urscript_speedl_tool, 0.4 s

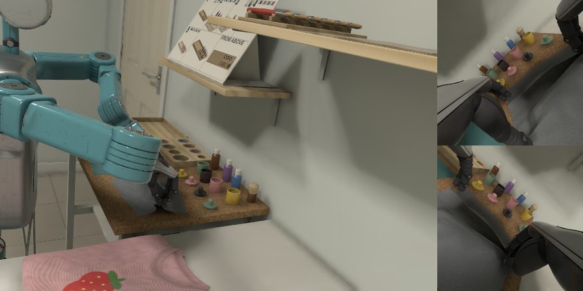R -90 530 1039, -1 100 0, 88 0 48, 0, tips 15 41 123, 21 54 125, 4 52 124. L -174 522 1204, 0 100 0, -88 0 -48, 89, tips 15 5 124, 21 -98 125, 4 -99 125. Base. Camera 563, 5 32 95, 99 -15 0

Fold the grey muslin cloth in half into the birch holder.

speedl(in_tool([-0.001, 0.000, -0.033, 0.01, -0.02, 0.00]), a=5) # right
rq_move(255) # right
set_thumb([0.000, 0.000, 0.000]) # right
set_index([0.000, 0.000, 0.000]) # right
set_middle([0.000, 0.000, 0.000]) # right
speedl(in_tool([0.000, 0.000, 0.000, 0.00, 0.00, 0.00]), a=5) # left
rq_move(19) # left
set_thumb([0.000, 0.000, 0.000]) # left
set_index([0.000, 0.000, 0.000]) # left
set_middle([0.000, 0.000, 0.000]) # left
set_base([0.000, 0.000, 0.000])
